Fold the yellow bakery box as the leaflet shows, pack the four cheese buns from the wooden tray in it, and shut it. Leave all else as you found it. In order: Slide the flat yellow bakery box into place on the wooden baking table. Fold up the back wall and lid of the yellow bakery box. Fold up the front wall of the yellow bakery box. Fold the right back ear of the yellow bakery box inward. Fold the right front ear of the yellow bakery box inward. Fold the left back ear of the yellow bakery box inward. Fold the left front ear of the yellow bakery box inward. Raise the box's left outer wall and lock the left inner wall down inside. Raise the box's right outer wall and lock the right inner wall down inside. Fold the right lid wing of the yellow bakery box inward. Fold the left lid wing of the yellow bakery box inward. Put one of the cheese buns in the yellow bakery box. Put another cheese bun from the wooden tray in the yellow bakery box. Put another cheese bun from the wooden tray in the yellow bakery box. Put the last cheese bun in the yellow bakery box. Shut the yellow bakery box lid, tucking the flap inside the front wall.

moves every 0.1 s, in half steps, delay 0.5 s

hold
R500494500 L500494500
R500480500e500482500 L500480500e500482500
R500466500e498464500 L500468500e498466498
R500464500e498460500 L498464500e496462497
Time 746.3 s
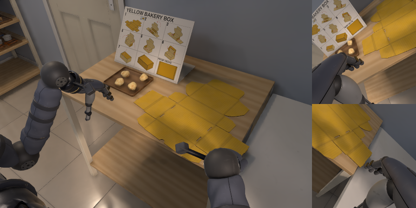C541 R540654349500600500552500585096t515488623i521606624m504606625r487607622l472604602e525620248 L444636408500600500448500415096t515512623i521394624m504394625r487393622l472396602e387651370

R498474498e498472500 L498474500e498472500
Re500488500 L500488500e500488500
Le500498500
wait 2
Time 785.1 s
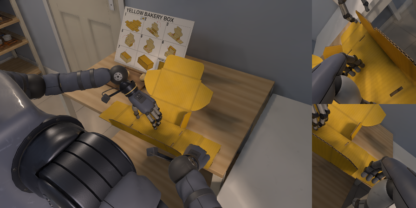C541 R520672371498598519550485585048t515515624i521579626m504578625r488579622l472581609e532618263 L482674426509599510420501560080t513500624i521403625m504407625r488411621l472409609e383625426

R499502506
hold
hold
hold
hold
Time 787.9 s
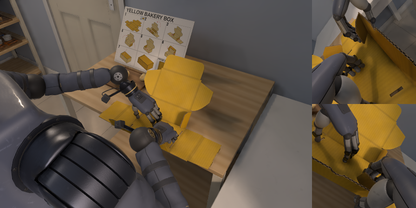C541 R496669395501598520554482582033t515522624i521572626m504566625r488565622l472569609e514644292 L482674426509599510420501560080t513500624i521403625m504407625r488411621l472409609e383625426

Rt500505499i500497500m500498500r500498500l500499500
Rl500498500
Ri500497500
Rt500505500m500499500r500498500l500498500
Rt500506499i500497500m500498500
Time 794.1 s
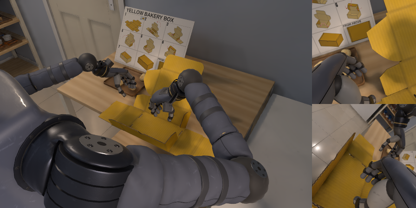C541 R499652411506599508417500555041t515519624i521575625m504575626r487575622l472577610e542614321 L462662464536590477445500417052t515487624i521420625m504420625r488419621l473417610e358626421

R499558504
R502554498 L503502496
R505546497 L517512483
R505540497 L534526469500498500500
R507532497 L536532457
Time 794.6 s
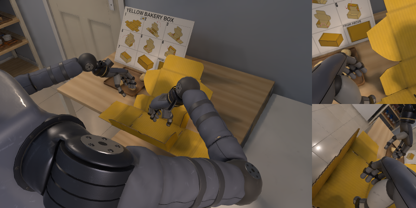C541 R498661412506599508416500555041t515519624i521575625m504575626r487575622l472577610e539617322 L462662464536590477445500417052t515487624i521420625m504420625r488419621l473417610e358626421

R507528495 L527530450502500502500
R507528495498500498500 L501520447503500505500
Rt500499501 L478512450503500507500
Ri500500501 L475502447506500511500e472504487
Re500500498 L483494442509500516500e487504492
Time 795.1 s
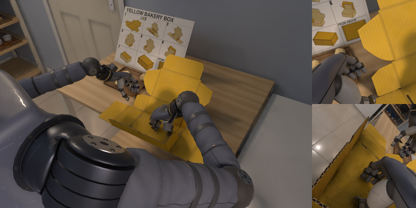C541 R498673412505599509416500555041t515519624i521575625m504575626r487575622l472577610e536622321 L466665461536590477445500416052t515487624i521420625m504420625r488419621l473417610e361628419

L502492441511500518500i500501500
L519492446511500520500i501503500
L536496453507498519500i501503500
L549500462503496517500
L555508473498490512500
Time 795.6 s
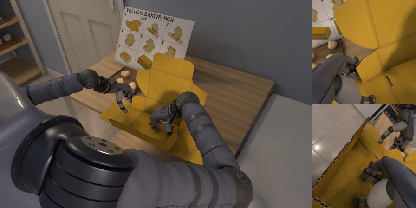C541 R498673412505599510416499554040t515519624i521575625m504575626r487575622l472577610e536622321 L464669446531593481446501416052t515487624i521419625m504420625r488419621l473418610e358632414

L558512483495484507500
Rt501499501i500501501 L558516496495480503500
L550518502498482502500
R507530497t501498501 L530514505
L511506506500498500500i500499500
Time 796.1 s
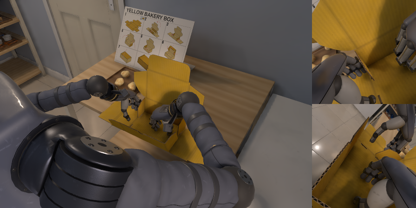C541 R498673412505599510416499554040t515519624i521574625m504575626r487575622l472577610e536622321 L470667431515598489449498414052t515487624i521420625m504420625r488419621l473418610e369637412

hold
Li500498500
hold
Rt500498500i500502500
L503504505i500498500
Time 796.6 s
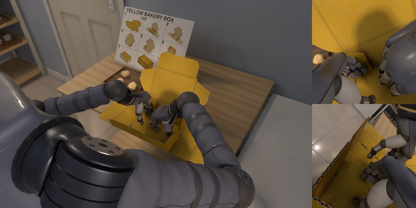C541 R498673412505599510416499554040t515520625i521575626m504575626r487575622l472577610e536622321 L481671430514598489461495408051t515487624i521422625m504420625r488419621l473418610e386640408

Rt500497500 L505506507i500497500
Ri499502501 L505506507
hold
hold
hold
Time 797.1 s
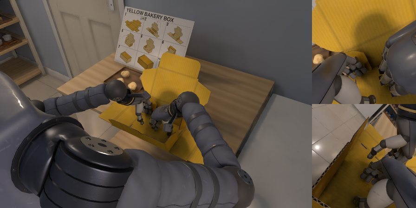C541 R498673412505599510416499554040t515519625i521574625m504575626r487575622l472577610e536622321 L481671430514598489461495408051t515487624i521421625m504420625r488419621l473418610e386640408

L477492502500508500500
Ri500503501 L450482506500518500500e435486522
L431484525502522498500e412476528
L422494544505522497500t500499500r500502500l500501500e397470523
Ri500504501 L415502546503522492500t500495500i500503500m500501500e382460514
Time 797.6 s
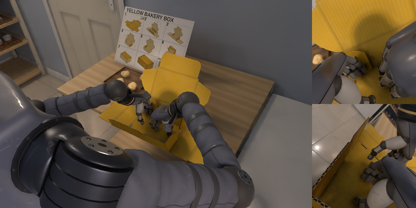C541 R498673412505599510416499554040t515519624i521574625m504575626r487575622l472577610e536622321 L481671430514598489461495408052t515487624i521420625m504420625r488419621l473418610e386640408

Rt501497501 L412504538502522488500t500489499i500506500m500502500r500501500e375452505
Ri500504500 L411508511504516489500t500498500i500501500m500501500
L414514481509508493500t500503500i500501500
Ri500504500 L427520449516498501500i500499500
L441524427521490506500
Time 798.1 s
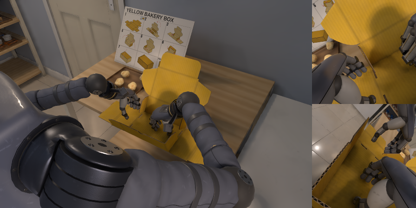C541 R498673412505599510416498554040t515519624i521574626m504575626r487575622l472577610e536622321 L467668435514598489448498415053t515487624i521418625m504420625r488420621l473418610e368636413

Rt501497500i500504501 L449524420525486506500
L455524419525486506500
L479526421521488508500
Rt501496501 L508526426517490507500e522552429
L535522447510494504500
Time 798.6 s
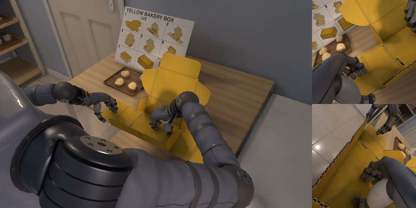C541 R498673412506599510416500554040t515519624i521575625m504575626r487575622l472577610e536621321 L441670431520598498439511421048t515484624i521421625m504422625r488421621l473418610e338626407

L547516472
L534508490
L514504500
hold
Ri499504501
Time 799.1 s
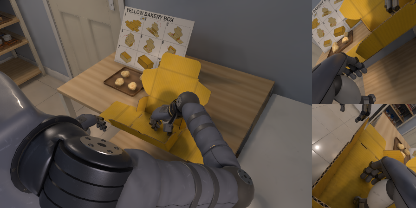C541 R498673412505599510416499554041t515519624i521574625m504575626r487575622l472577610e536622321 L434676411514597519447523419048t515485624i521421625m504422625r488421621l473418610e333635386

L505500507
L512494524
L523486546500498500500
Rt501495501 L533482556498498502500
L541482558496500501500e543508544
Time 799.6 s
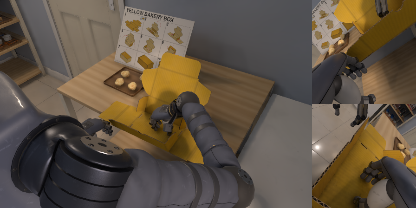C541 R498673412505599510416499554040t515519624i521575625m504575626r487575622l472577610e536621321 L440678407513597520447524419048t515485624i521421625m504422625r488421621l473418610e340641382

L551480547494502499500e550508541
Ri500505501 L561480533490502496500e558512530
L565484511487502496500
L564488491487502494500t500496500i500504500m500504500r500504500l500502500
Rt501495500 L556492481493502495500t500495500i500505500r500505500l500503500
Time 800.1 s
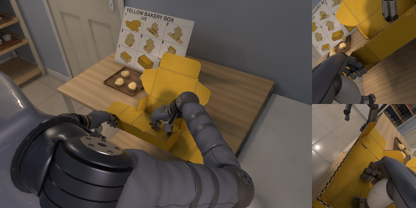C541 R498673412505599510416499554040t515519624i521574625m504575626r487575622l472577610e536622321 L446674416513597520448523418048t515485624i521421625m504422625r488421621l473418610e345642386

L542498481496502497500i500505500m500504500r500505500l500507500
L529502483t500496500i500505500m500504500r500505500l500508500
L521504485t500493500i500505500m500504500r500505500
Ri500506501 L515504486t500495500i500499500m500504500r500505500l500504500
L510504488t500502500m500508500r500505500l500504500
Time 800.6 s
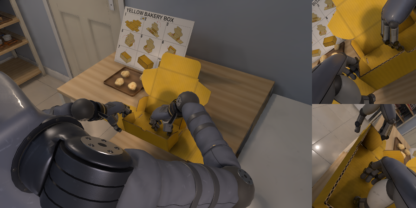C541 R498673412505599510416499554040t515519625i521574625m504575626r487575622l472577610e536622321 L460670420517598511447518417047t515484624i521423625m504422625r488422621l473419610e360646393

L511504486t500500499i500502500m500499500r500504500l500504500
Rt501495501 L508504487t500495499i500506499m500499500r500503500
L505502495t500492499i500507499
Ri500507501 L504502501t500492499i500505499
Lt500497500i500503500
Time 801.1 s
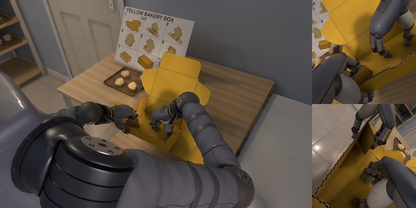C541 R498673412505599510416498554041t515519624i521574625m504575626r487575622l472577610e536622321 L468669414518598509447518417032t515476624i521429625m504430625r488431622l472429610e367649390

Lm500501500r500502500l500502500
Li500502500m500502500l500503500
Lt501497500i500503500m500502500r500503500
Lt501496500m500502500l500502500
Lt501495499i500503499
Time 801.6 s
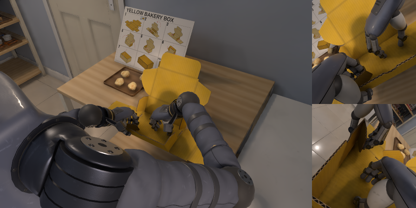C541 R498673412505599510416499554040t515519624i521574625m504575626r487575622l472577610e536622321 L469669412518598509447518417025t515472623i521433625m504430625r488434621l472432610e369649388

Lt501494499i500504499m500502500r500502500l500502500
Lm500502500
hold
Lt500495499i500503500m500502500r500501500l500502500
Rt501494501 Lt500495499r500501500
Lt500494498
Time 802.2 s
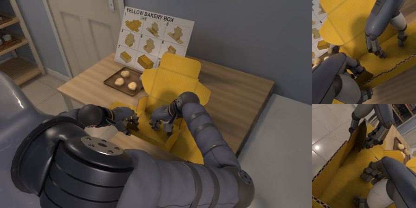C541 R498673412505599510416499554040t515519624i521575625m504575626r487575622l472577610e536622321 L469669412518598509447518417022t515471624i521435625m504433625r488438621l472436610e369649388

Lt501494499i500503500m500502500r500502500l500501500
L501502508t500497500i500501500m500501500r500501500
L499502520t500501500i500499500m500499500r500499500l500499500
Ri500507501 L495502528t500502500i500498500m500498500r500498500l500498500e489492518
L491502527t499502500i500497500m500496500r500496500l500497500
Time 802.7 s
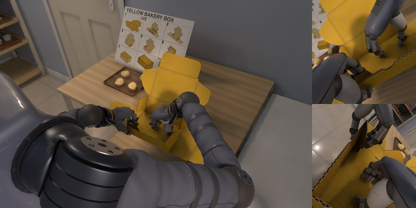C541 R498673412505599510416499554040t515519624i521575625m504575626r487575622l472577610e536622321 L469669412518598509447518417017t515469624i521438625m504436625r488440621l472438610e369649388

Rt501493501 L488502524t499498499i500500499m500499500r500499500l500499500
L486502522t499498499i500500499m500499500r500499500l500499500
L480504523t499504499i500492500m500493500r500490500l501491500
L469506527502500502500t498511499i500483500m500487500r500483500l498482500
L467504527499506504500t498507499i500490500m500493500r500490500l500488500
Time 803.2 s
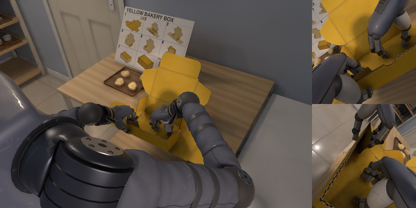C541 R498673412505599510416499554040t515519624i521575625m504575626r487575622l472577610e536622321 L468669414518598509447518417021t516472624i521437625m504436625r488440621l472438610e368649390

Rt500492501i499507501 L474500524495518503500t499511500i500490500m500490500r500488500l501489499
L478498521491528503500t500506501i500495500l501493499
L480496521488532502500
L480494521488534502500i500499500
Ri500508501 L480494523489534502500
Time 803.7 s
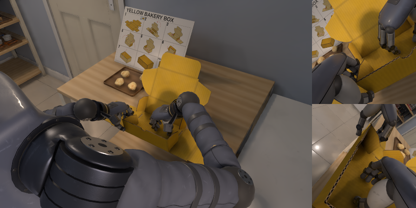C541 R498673412505599510416499554040t515519624i521575625m504575626r487575622l472577610e536622321 L463669419518598509447518417032t516478624i521430625m504430625r488433622l472431610e361646393

L478498521491534503500
L477500516493536503500
L476500512496536501500
L474504510500534500500
L472506507504534499500
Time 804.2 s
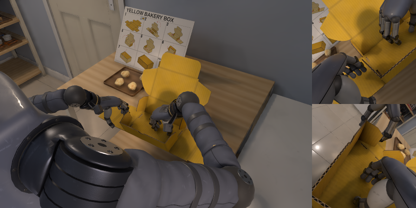C541 R498673412505599510416499554040t515519625i521574625m504575626r487575622l472577610e536622321 L455668425517599498427511432057t514489624i521417625m504418625r488417622l472415609e349635404

L470508507506536499500
L470508507506536499500
Rt501492500i500509501 L473506506506536499500
L471510505507536497500
L472512507505534493500
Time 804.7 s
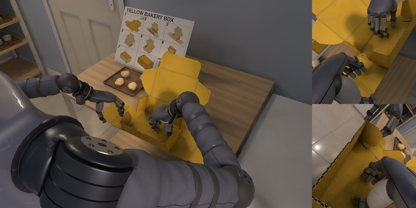C541 R498673412505599510416499554040t515519625i521574625m504575626r487575622l472577610e536622321 L447667428513599490409507460057t515489625i521417625m504417625r488417622l472415609e339621414

L476514508504530487500
L482518509504524476500
L488522510501516470500
Rt501495501 L496524513500508465500
Rt501496501 L500526514498504465500
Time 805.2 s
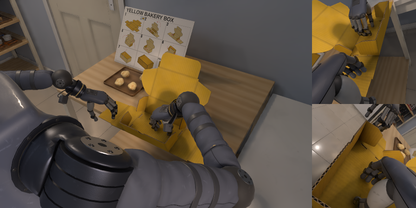C541 R498673412505599510416499554041t515518624i521574625m504575626r487575622l472577610e536622321 L438669429512599492401511494057t515489625i521417625m504417625r488417622l472415609e333609418

Rt500502500i500501500 L498526512498504465500
Rt500508499i500496499m500498499 L503522517498504465500
Rt500511498i500494499 L514520525499502471500
Rt500513498m500498499 L527514531499502482500
Rt501513499i500493500 L535504532
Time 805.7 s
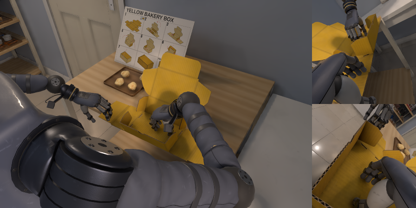C541 R498673412505599510416498554044t515516624i521575625m504575626r487575622l472577610e536622321 L434673431533594492407534513057t515489625i521417625m504417625r488417622l472415609e328610413

Rt501508499i500495500 L530500525
Rt501503500i500497500 Le510498512
Rt500501500i500498500m500501500 L505502505
Rt500498501m500501501
Rt500497501i500499501
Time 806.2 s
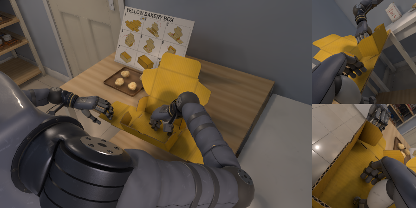C541 R498673412505599510416499554038t515520623i521574625m504573625r487575622l472577610e536622321 L437677436558581489420559514057t515489625i521417625m504417625r488417622l472415609e333626403

Rt500496501m500501501 L502488502500502500500
Ri500500501m500501500 L501462504500504498500
Rt500496501 L507440505499508494500
L518432499496514489500
L527432494496518487500t500499500e512492522
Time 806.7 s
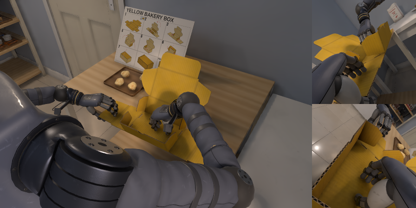C541 R498673413505599510416498554034t515524623i521574625m504573625r487575622l472577610e536622321 L441677439558581489421559515057t515489625i521417625m504417625r488417622l472415609e337626406

Rt500495501 L536440492494520487500e526498527
L542450493494522485500
L544460491492524485500
L548466492491524484500
L552468491491520482500
